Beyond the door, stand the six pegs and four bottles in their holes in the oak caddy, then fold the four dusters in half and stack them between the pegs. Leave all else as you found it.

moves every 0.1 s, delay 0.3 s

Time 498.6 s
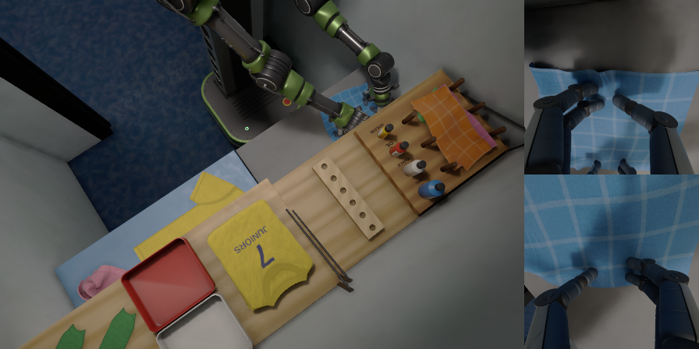C579 R567845368500600499542499409025t500480642i512523645m488521644e501754382 L605845389500600501542501409010t500508639i512475644m488486643e538777465

R499499500t500507499i500492499m500492499 L499499500500500500500t500499501m500503501
Rt500506499i500492499m500492499 Lt500498501m500503501
Rt500507498m500492498 L500500500t500497501m500504501
Rt500508497i500491497m500492498 Lt500496500m500505500
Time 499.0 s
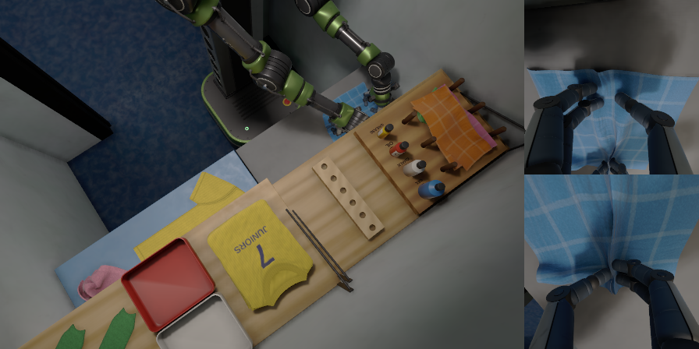C579 R567845368500600500542500409000t500492639i512507642m488510642e501754382 L605844388500600500542500409018t500513645i512472645m488483646e538777465

Rt500509496i500490496m500492497 Lt500495500m500501499
Rt500510496m500491497 Lt500495500m500501499
Lt500495500
L499500500t500518500i500510500m500493500
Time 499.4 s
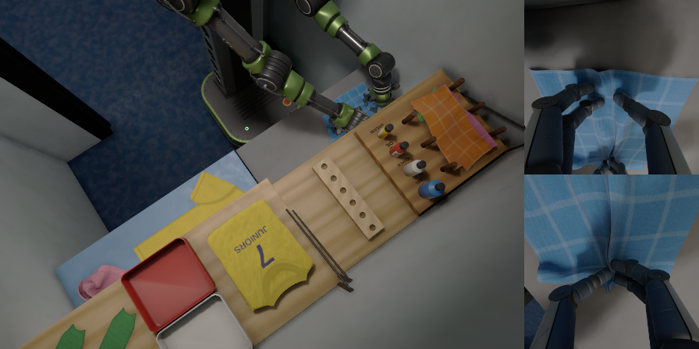C579 R567845368500600500542500409000t500492640i512507644m488508643e501754382 L605844389500600501542501409016t500509645i512468646m488484647e538777465

R499501501i500489496 L498499501t500526499i500503500m500482500
L498498501t500532498i500503500m500481500
Rt500511496m500490496 Lt500520498m500490500
Li500498500m500499500
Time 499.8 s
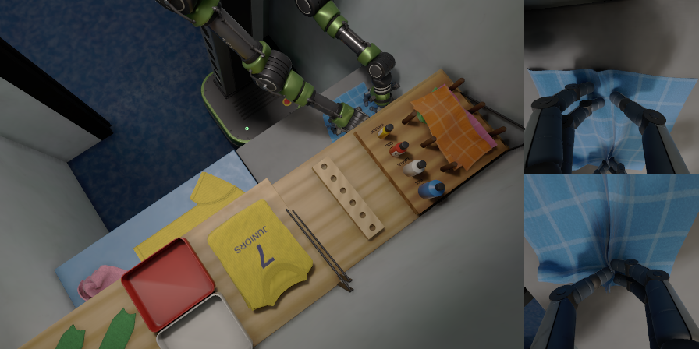C579 R567845368500600500542500409000t500492641i512507644m488508644e501754382 L605844388500600501542501409022t500514646i512470647m488481646e538777465

Lt500501501i500501500m500501500
Rt500511495i500488495 Lt500488500i500508499m500507499
Lt500479497i500514497m500513497
Lt500477494i500516495m500516496
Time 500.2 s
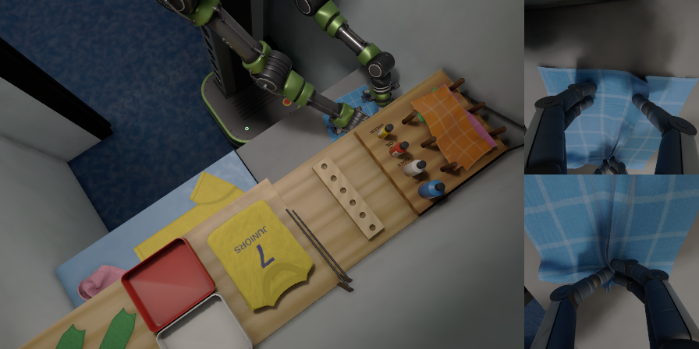C579 R567845368500600500542500409000t500493641i512507644m488508644e501754382 L605844389500600501542501409052t500539644i512471646m488468647e537777465

Lt500504502i500491501m500495501
Lt500512504
Lt500514504
Lt500505501
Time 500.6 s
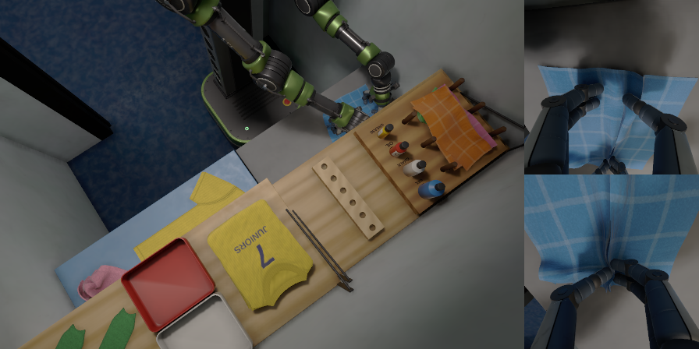C579 R567845368500600500542500409000t500493641i512507644m488508644e501754382 L605844389500600501542501409018t500518641i512485643m488481644e537777465

hold
hold
hold
hold
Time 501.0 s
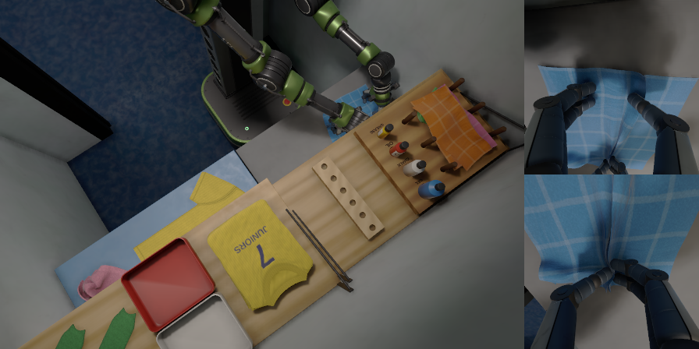C579 R567845368500600500542500409000t500493641i512507644m488508644e501754382 L605844389500600501542501409045t500532645i512469646m488469646e537777465

L499502501
L499504501
L499505501
L499506500
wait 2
L499504501i500500501m500501501
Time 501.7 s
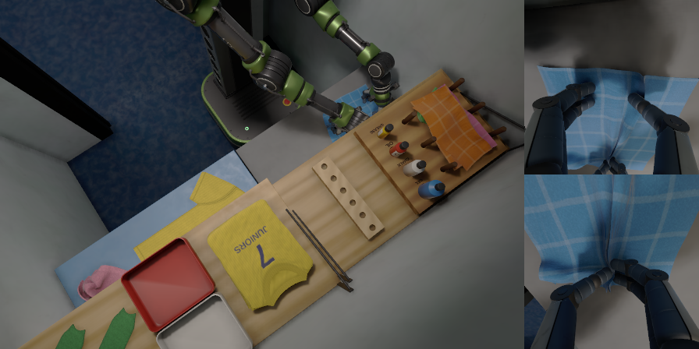C579 R567845368500600500542500409000t500493641i512507644m488508644e501754382 L605844389500600501542501409045t500532645i512469646m488469646e537777465

Lt500501500
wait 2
Lt500501501
L499504501500499500500
Lt500502501
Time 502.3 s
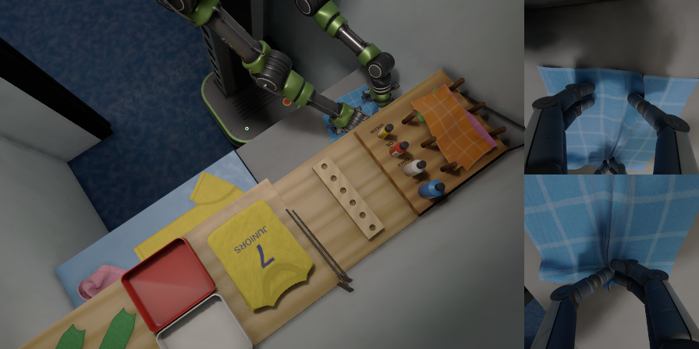C579 R567845368500600500542500409000t500493641i512507644m488508644e501754382 L605844389500600501542501409045t500532645i512469646m488469647e538777465

L499503501
hold
hold
L499504501501500500500m500501500
Lt500502500
hold
L499503501501500501500
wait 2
Lt500502501i500499501
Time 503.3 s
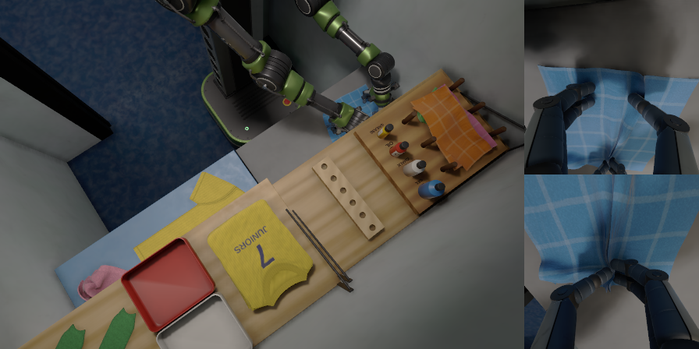C579 R567845368500600500542500409000t500493641i512507644m488508644e501754382 L605844389500600502542502409045t500532645i512469647m488469647e538777465

Lm500501500
Lt500503501
Li500499500
Lm500499500
Lt500496500i500506500m500505500
L499504501t500495500i500505500
Li500506500m500505500
L499504501501500500500t500495500i500501500m500505500
Lt500495500m500505500
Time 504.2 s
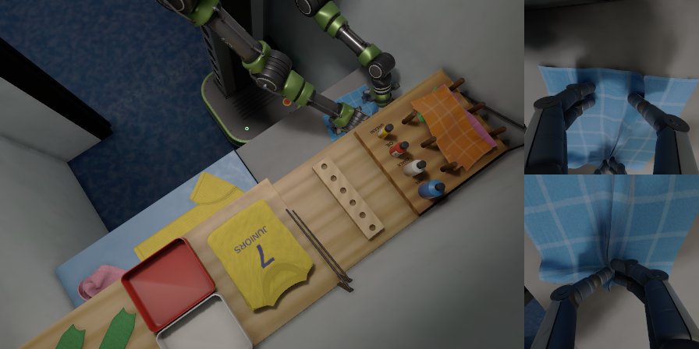C579 R567845368500600500542500409000t500493641i512507644m488508644e501754382 L605844389499600502542502409044t500531646i512470647m488472647e538777464

Lt500494500i500502499m500505500
Li500502499m500505500
Lt500494500m500505500
Lt500494500m500505500
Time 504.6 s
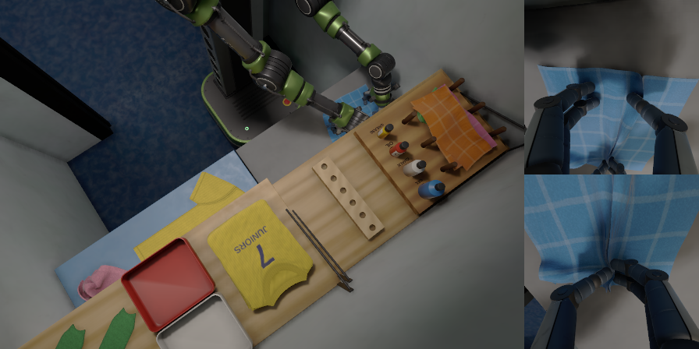C579 R567845368500600500542500409000t500493641i512507644m488508644e501754382 L605844388500600502542502409039t500530646i512468647m488478647e538777464

Lt500494499m500505500
Lt500493499m500505500
Lm500505500
Lm500506500
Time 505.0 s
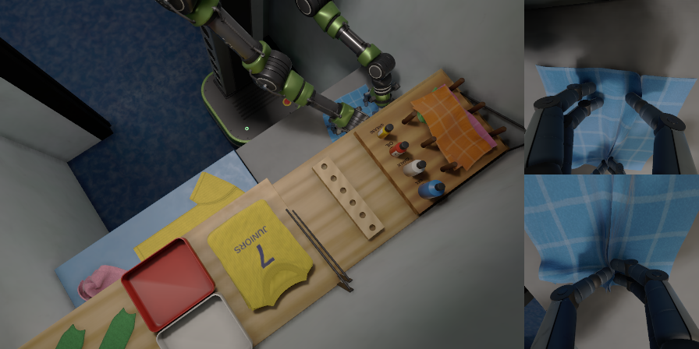C579 R567845368500600500542500409000t500493641i512507644m488508644e501754382 L606844388500600501542501409034t500528646i512470646m488483647e538777464

hold
Lt500494499m500506499
Lm500501499
Lt500495500
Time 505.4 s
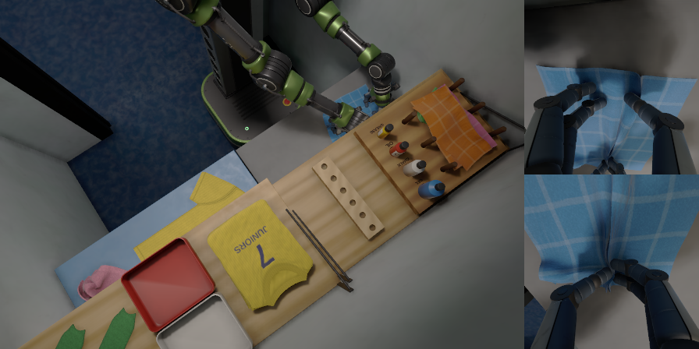C579 R567845368500600500542500409000t500493641i512507644m488508644e501754382 L605844388500600501542502409029t500525646i512470646m488487647e538777464

Lt500495500
hold
Lt500495500
Lt500495500
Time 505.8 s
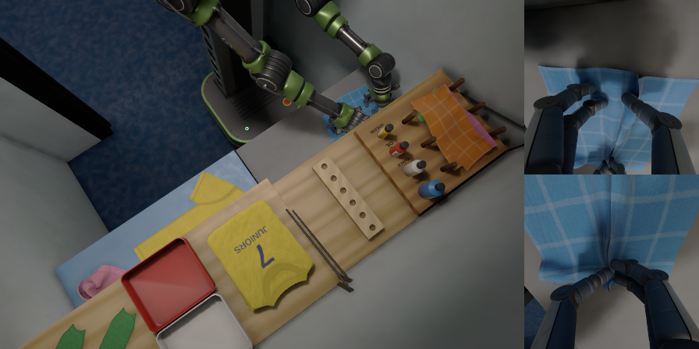C579 R567845368500600500542500409000t500493641i512507644m488508644e501754382 L605844388499600502542502409025t500522645i512470646m488488646e538777464

hold
Lt500494499
Lt500493499
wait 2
Lt500494499
Lt500494499
Lt500494499
Lt500494499
hold
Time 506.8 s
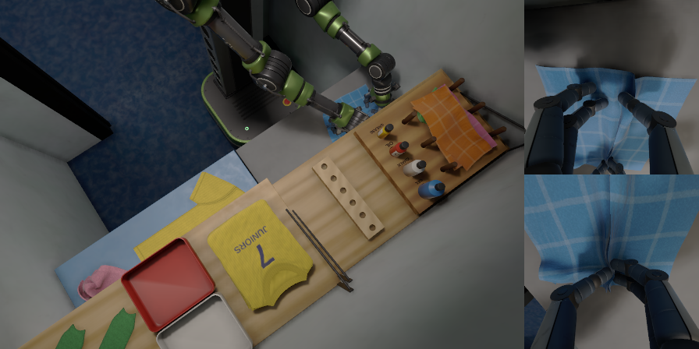C579 R567845368500600500542500409000t500493641i512507644m488508644e501754382 L606844388500600501542501409019t500516646i512470646m488489646e538777464

Lt500494499
Lt500493497i500505499m500504498
Lt500486494i500511498m500510496
Lt500480490i500517496m500515494
hold
Li500512497m500513495
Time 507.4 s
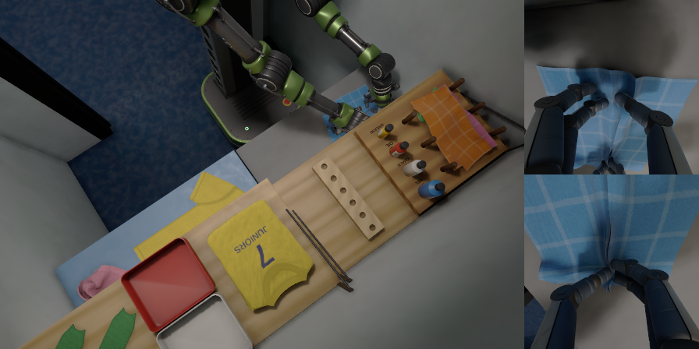C579 R567845368500600500542500409000t500493641i512507644m488508644e501754382 L605844389499600502542502409008t500508643i512473645m488492645e538777464

Lt500487494i500507498m500514495
hold
hold
L499502500t500486493i500505499m500515494
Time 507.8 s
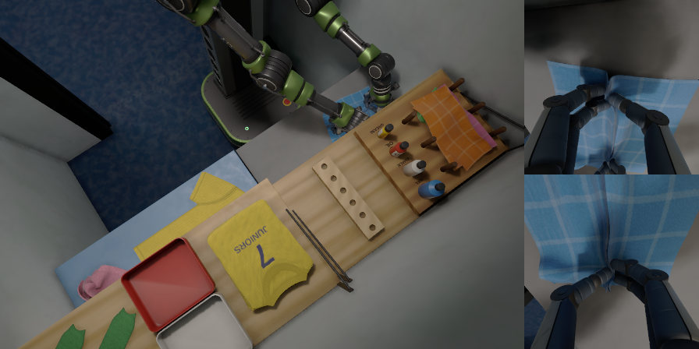C579 R567845368500600500542500409000t500493641i512507644m488508644e501754382 L605845389499600503542503409000t500504642i512485643m488493644e538777464

Lm500516494
hold
hold
Lt500486492
L499503500i500505498
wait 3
Lm500517494
hold
hold
Lt500485492
L499504500
hold
Lm500517493
hold
hold
L499501500t500487493i500504499m500515494
L499499499t500500498i500498501m500503498
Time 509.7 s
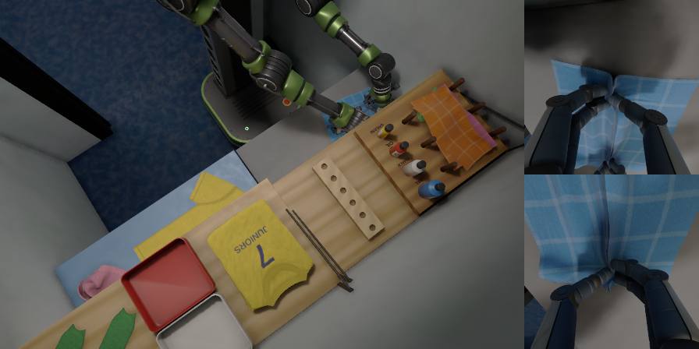C579 R567845368500600500542500409000t500493641i512507644m488508644e501754382 L605844389499600503542503409000t500504643i512487643m488493645e538777464

L500499498t500515502i500491503m500489501
Rm500489496 L501499496t500521503i500489503m500483501
L501499496t500520503i500489503m500483502
L501499496t500514502i500491502m500486501
Rt500512495 L501500495t500511501m500495500
Rm500489495 L501501495t500508501m500499500
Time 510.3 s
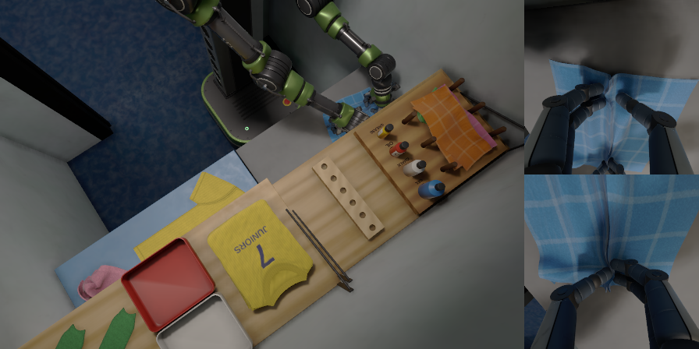C579 R567844368500600500542500409000t500492641i512507644m488508644e501754382 L606844388499600503542503409024t500519645i512478646m488479646e539777464

hold
Lt500496499i500505499m500503499
Lt500488497i500512497m500509498
Lt500480493i500518495m500514496
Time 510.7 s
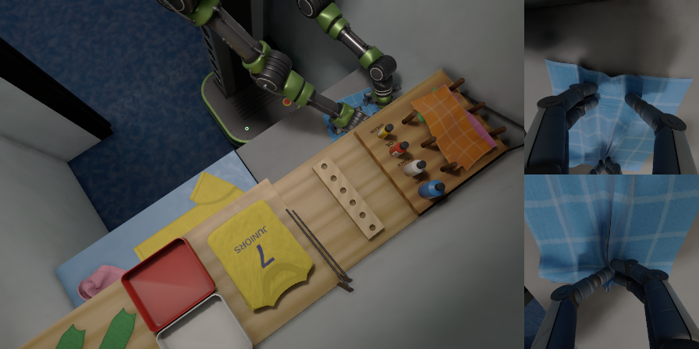C579 R567844368500600500542500409000t500493641i512507645m488508645e501754382 L606844386499600503542503409037t500527645i512472647m488474647e540777463

Lt500482494i500516495m500513496
L500499500t500492498i500508498m500507498
Lt500516506i500488504m500489504
Lt500520507m500487504
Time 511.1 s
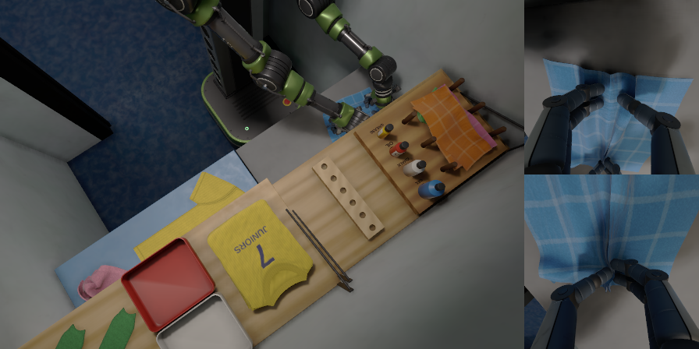C579 R567844368500600500542500409000t500493641i512507645m488508645e501754382 L606844386499600503542503409006t500510640i512487643m488487643e540777462

L499500500t500515504
L499502500
L499505500i500497500
Lt500504501
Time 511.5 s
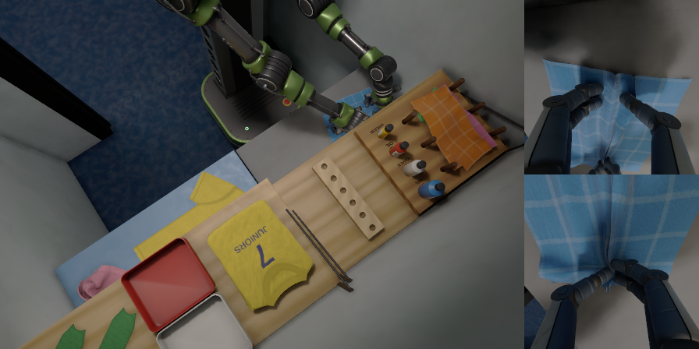C579 R567844368500600500542500409000t500493641i512507645m488508645e501754382 L606844386499600503542503409029t500523645i512478646m488477646e540777462

Li500497500
Lt500505502i500497501m500499501
L499504501t500506502i500497501
Ri500487494 Li500497501m500499501
Lt500507502i500497501
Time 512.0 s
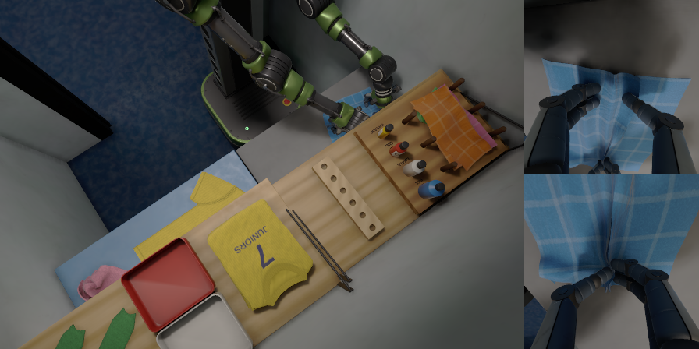C579 R567844368500600500542500409000t500493641i512507645m488508645e501754382 L606844386499600502542502409030t500524645i512476646m488476647e540777462

hold
Lt500508502m500498501
hold
Lt500509502i500497501
hold
Lt500501501i500502500m500503500
Lt500497501i500504500m500505500
Li500505500
Lt500496500i500505500m500506500
Lt500495500i500505500m500506500
Lt500495500i500505500m500502499
Lt500494500i500505500
Lt500494499i500505500
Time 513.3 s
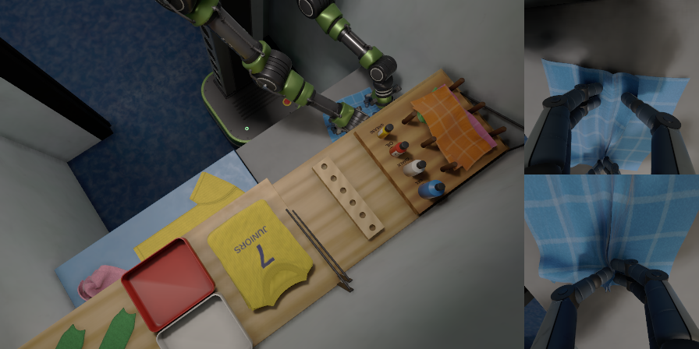C579 R567844368500600500542500409000t500493641i512507645m488508645e501754382 L607844386499600502542502409026t500522646i512481647m488478647e540777462

Lt500494499i500505500
Lt500494499i500505500
Li500506500
Lt500494500
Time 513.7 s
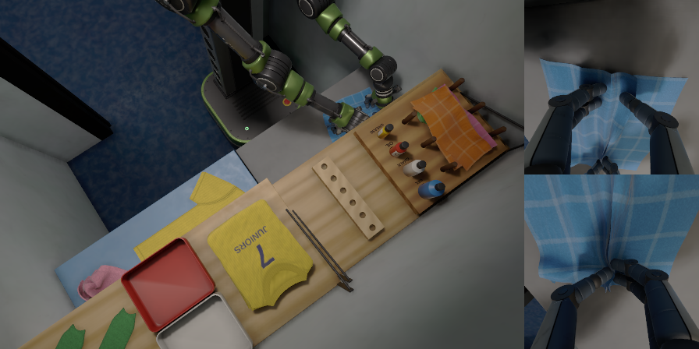C579 R567844368500600500542500409000t500493641i512507645m488508645e501754382 L607844385500600501542501409020t500519646i512486647m488480646e540777462

Lt500495500i500501500
Lt500495500
Lt500494499
Lt500494499
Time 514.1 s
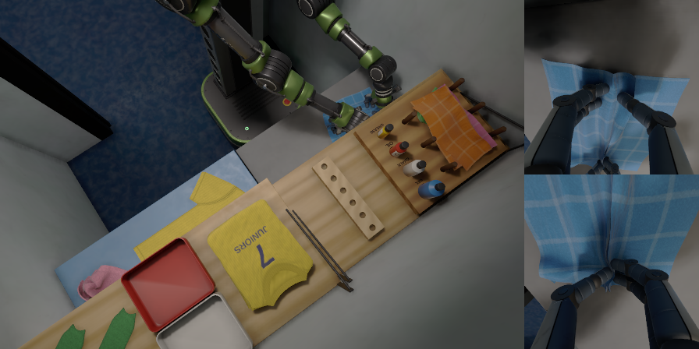C579 R567844368500600500542500409000t500493641i512507645m488508645e501754382 L607844386500600502542502409014t500516646i512489647m488480646e540777462

Lt500493499
hold
Lt500494500
hold
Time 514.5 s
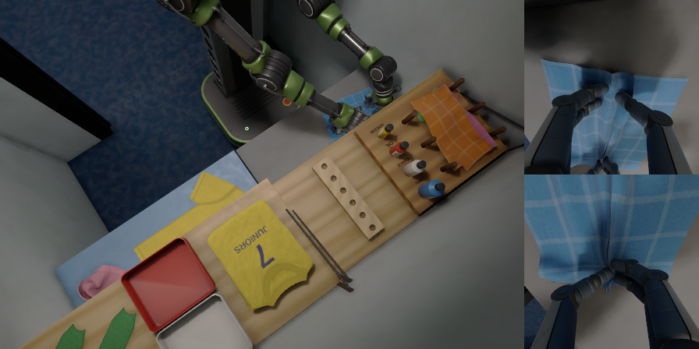C579 R567844368500600500542500409000t500493641i512507645m488508645e501754382 L607844386500600502542502409011t500512646i512488647m488480646e540777462

Lt500494499
Lt500493499
Lt500493499
Lt500492499
Lt500490495i500508497m500505499
Lt500483490i500514494m500512496
Lt500478487i500518492m500517495
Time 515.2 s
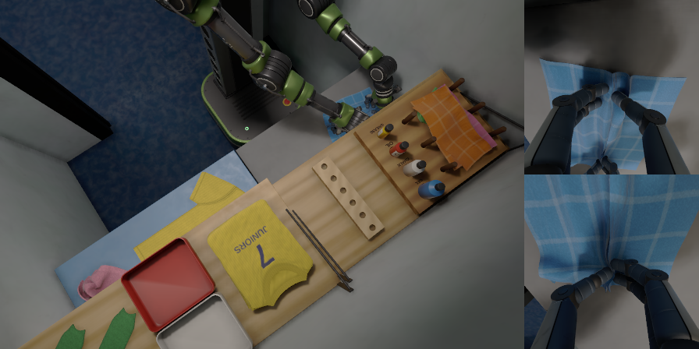C579 R567844368500600500542500409000t500493641i512507645m488508645e501754382 L607844385500600501542501409006t500507647i512488647m488480646e540777462

hold
Lt500481489m500511496
hold
hold
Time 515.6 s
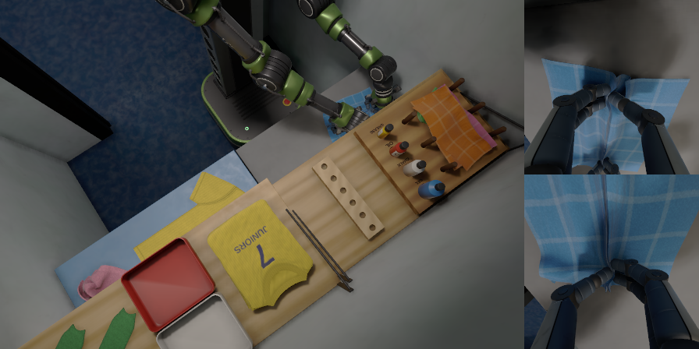C579 R567844368500600500542500409000t500493641i512507645m488508645e501754382 L607844386500600502542502409000t500503645i512490646m488486645e540777462

hold
hold
hold
hold
L498505501
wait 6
R498500501499500499500 L498504502
R498499501497500497500 L498502502499500500500
R498496502495500494500 L498499502
R497493502494500492500m500488495 L497496503498500499500
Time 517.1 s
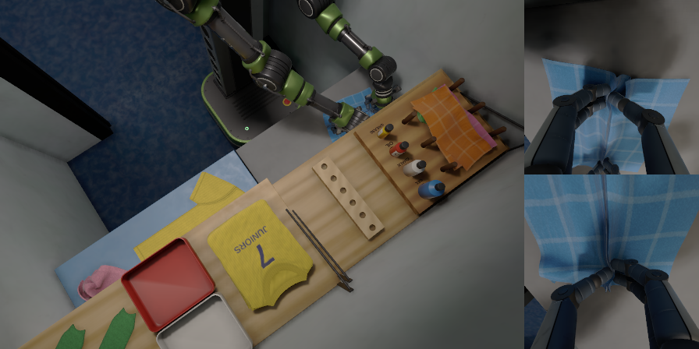C579 R567844368500600499542499409000t500493641i512507645m488508645e501755382 L607844386500600502542502409000t500503645i512490646m488487645e540777462

R497491503493500491500 L497493503
R496490503493500491500 L497490503498500498500
R496488503493501491500t500512494 L498487502498500497500
R496486503494501490500 L498485502498501497500
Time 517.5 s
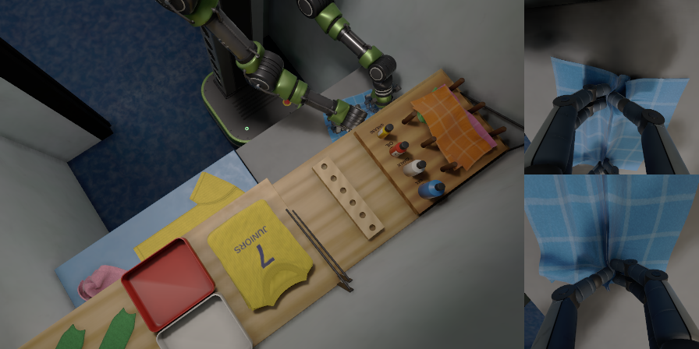C579 R567843368508599493542491410000t500494641i512506645m488507644e492762386 L606843386500600501542501409000t500503644i512490646m488488644e539777464

R496484503494501490500 L497483503498501497500
R496483503495501489500 L496482504498501496500
R496482503495502489500 L496481505
R496482503495502489500 L496482504499500496500
